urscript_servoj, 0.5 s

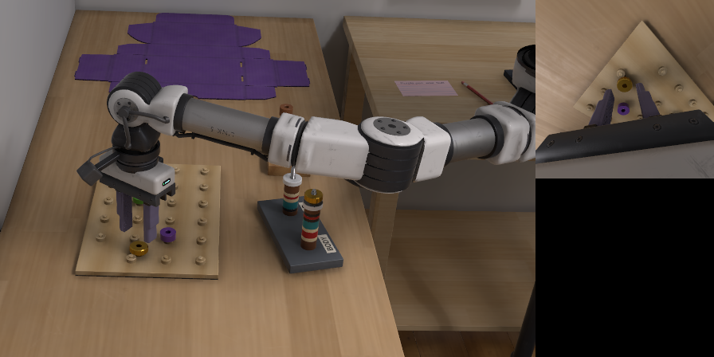R joints -48 96 88 56 86 95 -72, 863 229 60, 0 0 -100, 90 -44 0, 38. Torso joints 580. Base. Camera 570 1344 866, 7 -85 -52, -99 -12 6
servoj([-0.8460, 1.6746, 1.5333, 0.9795, 1.5013, 1.6598, -1.2567])
rq_move(167)
set_torso([0.580])
set_base([0.000, 0.000, 0.0000])

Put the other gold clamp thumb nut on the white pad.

servoj([-0.8573, 1.6289, 1.5588, 1.0083, 1.5248, 1.6117, -1.2701])
rq_move(144)
